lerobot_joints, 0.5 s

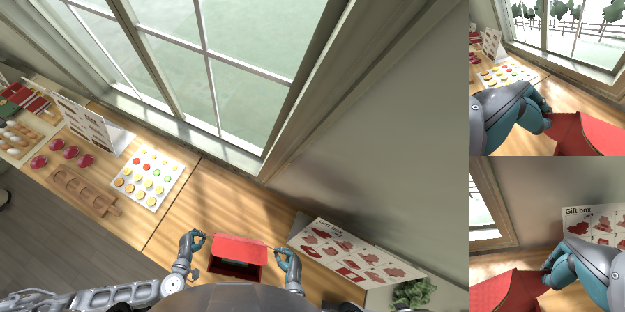R joints -33 57 -73 127 116 80 -14, 80 -184 199, 37 41 -83, 62 -78 -11, 0, tips 12 39 123, 24 48 125, 7 56 125, -10 42 56. L joints -16 59 -80 130 126 69 -31, 137 138 197, 21 -51 -84, -85 -52 10, 0, tips 13 -39 123, 24 -48 125, 6 -55 126, -10 -43 56. Torso joints 676. Base. Head 0 69. Camera 216 0 964, 36 0 -93, 0 -100 0
{"right_j1.pos": -33.4, "right_j2.pos": 56.9, "right_j3.pos": -73.3, "right_j4.pos": 127.3, "right_j5.pos": 116.5, "right_j6.pos": 80.3, "right_j7.pos": -14.4, "right_grip.pos": 0, "right_thumb_x.pos": 12.4, "right_thumb_y.pos": 39.0, "right_thumb_z.pos": 123.5, "right_index_x.pos": 23.9, "right_index_y.pos": 48.3, "right_index_z.pos": 125.1, "right_middle_x.pos": 6.7, "right_middle_y.pos": 55.6, "right_middle_z.pos": 125.5, "right_ring_x.pos": -9.8, "right_ring_y.pos": 42.2, "right_ring_z.pos": 56.2, "left_j1.pos": -15.7, "left_j2.pos": 59.3, "left_j3.pos": -80.5, "left_j4.pos": 129.8, "left_j5.pos": 125.7, "left_j6.pos": 68.7, "left_j7.pos": -30.8, "left_grip.pos": 0, "left_thumb_x.pos": 12.6, "left_thumb_y.pos": -38.6, "left_thumb_z.pos": 123.5, "left_index_x.pos": 23.6, "left_index_y.pos": -48.2, "left_index_z.pos": 125.0, "left_middle_x.pos": 6.4, "left_middle_y.pos": -55.2, "left_middle_z.pos": 125.9, "left_ring_x.pos": -10.0, "left_ring_y.pos": -42.7, "left_ring_z.pos": 56.1, "t1.pos": 675.8, "forward.pos": 0.0, "left.pos": 0.0, "turn_left.pos": 0.0, "pan.pos": 0.0, "tilt.pos": 68.7}

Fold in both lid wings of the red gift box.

{"right_j1.pos": -37.1, "right_j2.pos": 46.1, "right_j3.pos": -73.7, "right_j4.pos": 121.0, "right_j5.pos": 110.1, "right_j6.pos": 88.8, "right_j7.pos": -6.6, "right_grip.pos": 0, "right_thumb_x.pos": 18.8, "right_thumb_y.pos": 53.5, "right_thumb_z.pos": 118.5, "right_index_x.pos": 21.8, "right_index_y.pos": 42.1, "right_index_z.pos": 122.9, "right_middle_x.pos": 5.7, "right_middle_y.pos": 45.1, "right_middle_z.pos": 120.2, "right_ring_x.pos": -10.8, "right_ring_y.pos": 43.5, "right_ring_z.pos": 55.6, "left_j1.pos": -22.1, "left_j2.pos": 51.5, "left_j3.pos": -81.4, "left_j4.pos": 125.0, "left_j5.pos": 116.5, "left_j6.pos": 78.2, "left_j7.pos": -20.4, "left_grip.pos": 0, "left_thumb_x.pos": 18.7, "left_thumb_y.pos": -53.4, "left_thumb_z.pos": 118.1, "left_index_x.pos": 20.8, "left_index_y.pos": -40.9, "left_index_z.pos": 121.5, "left_middle_x.pos": 5.7, "left_middle_y.pos": -43.5, "left_middle_z.pos": 119.9, "left_ring_x.pos": -10.0, "left_ring_y.pos": -42.6, "left_ring_z.pos": 56.2, "t1.pos": 675.8, "forward.pos": 0.1, "left.pos": 0.0, "turn_left.pos": 0.0, "pan.pos": 0.0, "tilt.pos": 68.6}
